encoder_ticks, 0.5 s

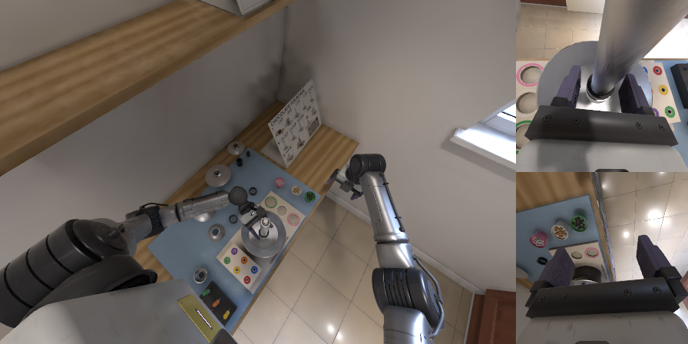R joints 58 5 -58 57 49 -93 41, 628 -46 1030, 0 0 -100, 0 -100 0, 94. L joints -2 31 -29 106 88 -69 99, 312 100 943, -15 -88 -45, -98 17 0, 58. Torso joints 612. Base. Camera 209 41 1662, 36 30 -88, 64 -77 0
2711,2109,1384,2696,2601,989,2519,94,2027,2400,1723,3249,3045,1260,3170,58,612,0,0,2048

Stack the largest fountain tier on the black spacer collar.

2711,2109,1384,2696,2601,989,2519,94,1952,2464,1828,3284,3094,1325,3186,58,612,0,0,2048
